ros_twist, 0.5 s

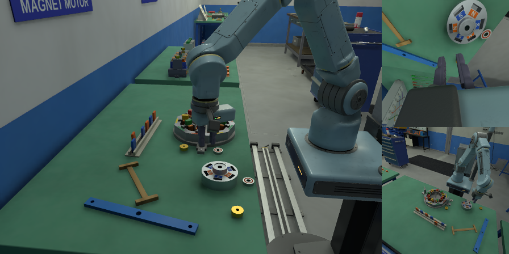R 483 263 148, 1 0 -100, -88 -47 0, 19. Base. Camera 450 920 498, 9 -90 -43, -99 -10 1

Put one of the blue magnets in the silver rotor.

twist: {linear: {x: 0.136, y: -0.207, z: 0.000}, angular: {x: 0.00, y: 0.00, z: -0.31}}
gripper: {position: 0.019}
cmd_vel: {linear: {x: 0.000, y: 0.000}, angular: {z: 0.000}}
